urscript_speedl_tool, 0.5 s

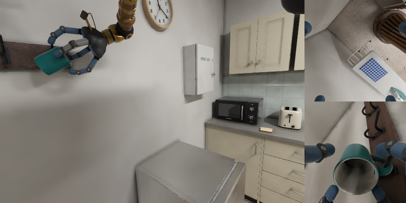R -349 -107 568, -84 42 -35, -37 2 93, 105, tips 0 -62 179, 62 0 179, 0 62 179, -63 0 179. L -311 -255 337, 0 100 0, 71 0 70, 195, tips 0 110 179, 110 0 179, 0 -110 179, -110 0 179. Camera 633, -1 17 99, 100 6 0

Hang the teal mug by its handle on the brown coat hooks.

speedl(in_tool([-0.001, 0.000, -0.029, 0.00, 0.00, 0.00]), a=5) # right
rq_move(118) # right
set_thumb([0.000, 0.000, 0.000]) # right
set_index([0.000, 0.000, 0.000]) # right
set_middle([0.000, 0.000, 0.000]) # right
set_ring([0.000, 0.000, 0.000]) # right
speedl(in_tool([0.000, 0.000, 0.000, 0.00, 0.00, 0.00]), a=5) # left
rq_move(0) # left
set_thumb([0.000, 0.000, 0.000]) # left
set_index([0.000, 0.000, 0.000]) # left
set_middle([0.000, 0.000, 0.000]) # left
set_ring([0.000, 0.000, 0.000]) # left
